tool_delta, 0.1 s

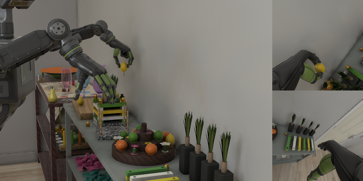R -123 261 1206, 0 100 0, 97 0 -24, 96, tips 15 -12 123, 21 106 124, 4 106 125, -13 107 122, -28 104 102. L -62 280 2085, 7 99 12, -100 8 -1, 28, tips 14 -25 124, 24 -68 126, 6 -68 125, -10 -43 56, -22 -42 51. Base. Camera 580, 0 19 98, 100 -1 0

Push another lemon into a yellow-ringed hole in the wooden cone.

L553483492500500500485t502475492i498513496m500512496r500500500l500500500 B500500500
